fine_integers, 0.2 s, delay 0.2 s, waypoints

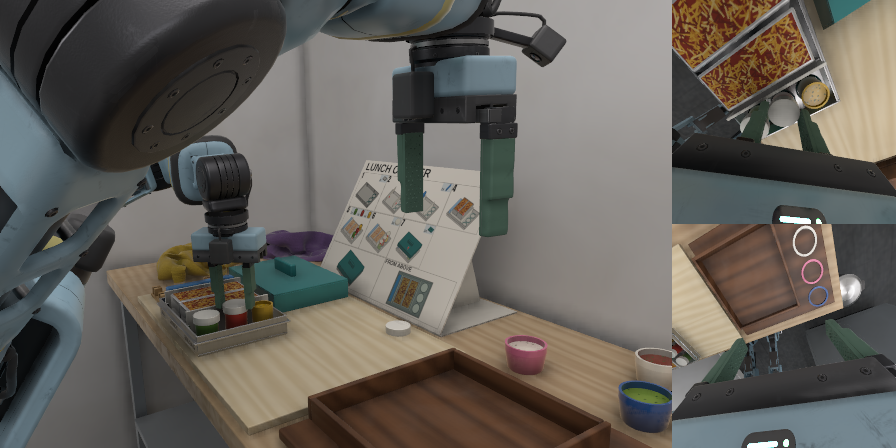R 481 -307 295, 0 0 -100, 0 -100 0, 110. L 389 173 78, 3 3 -100, 83 -56 1, 41. Base. Camera 214 -699 380, 38 90 -20, 92 -39 -3
48126,-30721,29540,31415,-9,15,11000,38870,17253,7794,-27635,-14615,-610,4146,0,0,0

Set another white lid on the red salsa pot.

48119,-30716,29517,31413,-10,14,11000,38800,17208,8178,-27413,-14502,-1406,3854,-8,4,0
